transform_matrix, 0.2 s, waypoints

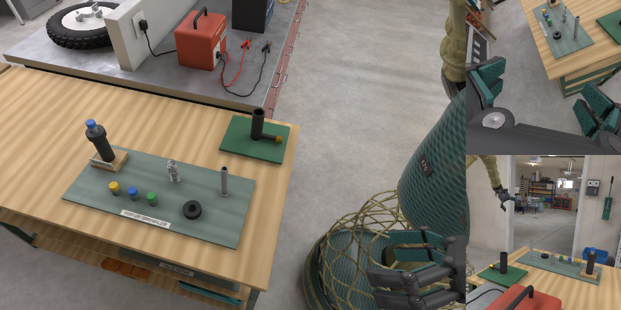R 418 308 317, 71 -17 -68, -58 -70 -43, 112. Camera 631 469 734, 7 -63 -78, -99 -13 2
matrix: 0.402 -0.575 0.713 0.418 -0.694 -0.699 -0.173 0.308 0.598 -0.425 -0.680 0.317; gripper: 0.112

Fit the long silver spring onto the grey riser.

gripper: 0.072
